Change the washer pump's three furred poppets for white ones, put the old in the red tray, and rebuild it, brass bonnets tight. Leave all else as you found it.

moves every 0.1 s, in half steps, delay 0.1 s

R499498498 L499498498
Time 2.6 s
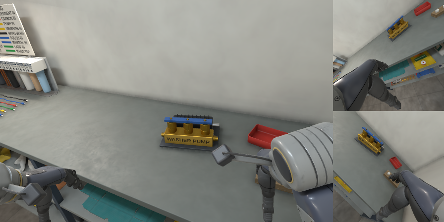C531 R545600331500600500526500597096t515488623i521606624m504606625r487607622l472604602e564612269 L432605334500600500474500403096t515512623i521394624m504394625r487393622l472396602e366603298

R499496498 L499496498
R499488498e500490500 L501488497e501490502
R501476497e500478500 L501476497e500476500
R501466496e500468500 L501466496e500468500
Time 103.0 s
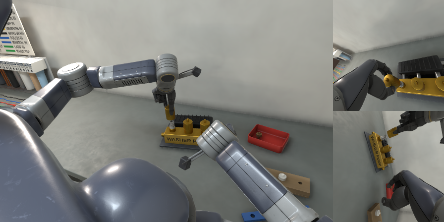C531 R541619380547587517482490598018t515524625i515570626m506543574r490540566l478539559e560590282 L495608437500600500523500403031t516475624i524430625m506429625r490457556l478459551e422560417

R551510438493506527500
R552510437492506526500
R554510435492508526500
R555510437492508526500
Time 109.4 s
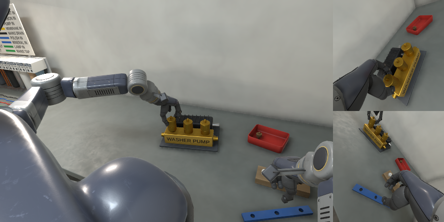C531 R566625349500600500499500600027t515526624i524568626m506568625r490540567l479539560e545605256 L495621438499600500419499441030t515474624i524430625m506429625r490457556l478459551e396567420

L499498499499578499500
L499500499500578500500t503484496m500510497
L500500497501580499500e528532499
L498500496500582500500
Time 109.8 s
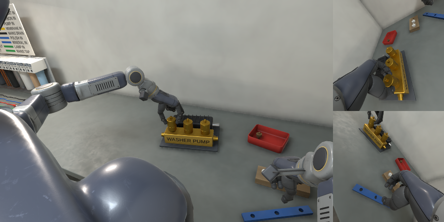C531 R566625349500600500500500600027t515526624i524568626m506568625r490540567l479539560e545605256 L495621438500600500400500497030t515475624i524430625m506429625r490457556l478459551e393575419

L498500496500590500500
L498500496500596500500
L500500494501568499500e575490497
L498498493500528500500m500508498
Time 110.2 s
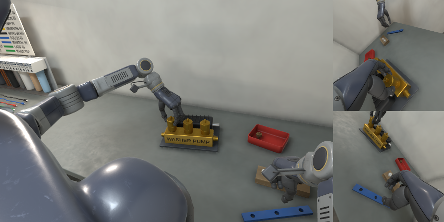C531 R566625349500600500500500600027t515526624i524568626m506568625r490540567l479539560e545605256 L495621438500600500419500559030t515476624i524431625m506430625r490457556l478459551e408578419

L497498494500506500500
Lt502483496i499506499m500506498
L497500494t502486497i499505499
Lt501494499i500502499m500502499
L498500496t500501500i500499500m500499500
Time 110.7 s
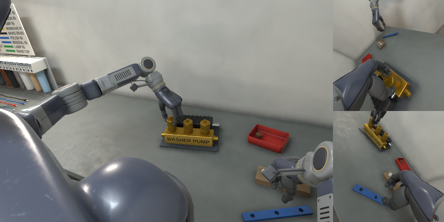C531 R566625349500600500499500600027t515526624i524568626m506568625r490540567l479539560e545605256 L495621438501600500423501563031t515476624i524431625m506430625r490457556l478459551e411577419

L497500497501466501500t500502500i500498500m500498500
L497500497501422501500t500502500i500497500m500497500e425506506
L496500499500406500500t501502500i500495500m500496500
L496498499501410499500t501503500r500500503l500500502
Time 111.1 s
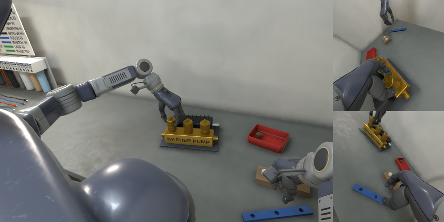C531 R566625349500600500500500600027t515526624i524568626m506568625r490540567l479539560e545605256 L495622438499600500405499531037t514480625i524429625m506428625r490457556l478459551e398578419

L497498500501416499500i500497500m500498500r500501504l500501503e458466501
L500498500499422499500t500501500r500502507l501502506
L499498499499424499500m500499500
L499500499500424500500r500499503l500500503
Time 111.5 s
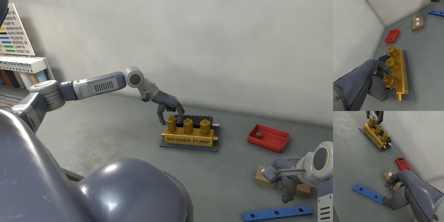C531 R566625349500600500500500600027t515526624i524568626m506568625r490540567l479539560e545605256 L495621438500600500403500476043t515482625i524425625m506425625r490459561l478460554e392572420

L499498499500420500500r500500502l500500502
L500498497499416499500r500500502l500500502
L499500499499410499500r500501502
L497500500500400500500e589488497
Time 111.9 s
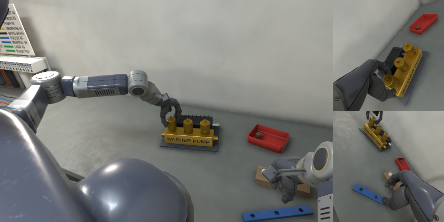C531 R566625349500600500500500600027t515526624i524568626m506568625r490540567l479539560e545605256 L495622438500600500434500425043t515482625i524425625m506424625r490459565l478461558e398565420

L499498501500392500500
L500498500500390500500t500499500e609502482
L499500499499390501500t500494500i500504501m500504501
L497500497499390501500
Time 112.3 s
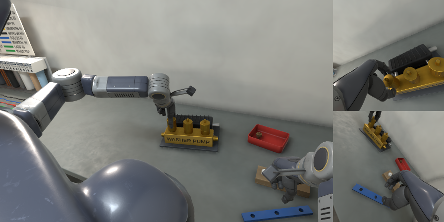C531 R566625349500600500499500600027t515526624i524568626m506568625r490540567l479539560e545605256 L495621438501600501518500402042t515482625i524425625m506425625r490460566l478460559e424565417

L496502496499420501500t500495500i500505500m500505500e577512472
L496502496499464501500t500498499m500502499
L496500499500520500500t501488497i499508498m500506498r500500499l501500499
L496498499500572500500t502477493i498512497m500511496r500500497l501500497
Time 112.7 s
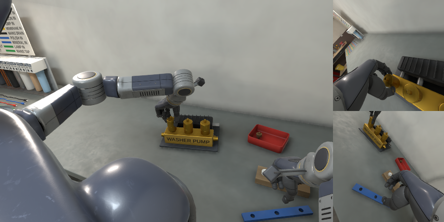C531 R566625349500600500500500600027t515526624i524568626m506568625r490540567l479539560e545605256 L495621438500600501561500421034t515477624i524428626m506428626r490460566l478460559e433566413

L496498499500602500500t502473492i498515496m500513496e413484530
L496498499500608500500t502474492r500500497l500500498
L497498497500608500500t502479494i499513497m500509497r500500497l500500498e399492519
L499498499499608499500t501479494m500510497l501499498
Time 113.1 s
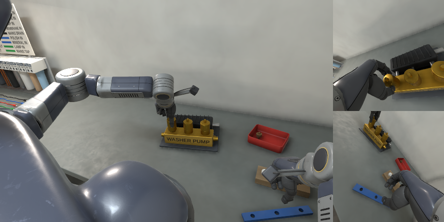C531 R566625349500600500499500600027t515526624i524568626m506568625r490540567l479539560e546605256 L495622438500600500498500400030t515475624i524429625m506430625r490460563l479460556e416564419

Re500498503 L498498496499602499500t501480494m500509497r500500497l501499498e412512505
L498498496500592497500t501485496i499510498m500507498l500499498e435502499
L500498497500584500500r500499497l500500498
L500498497500580500500l500500498
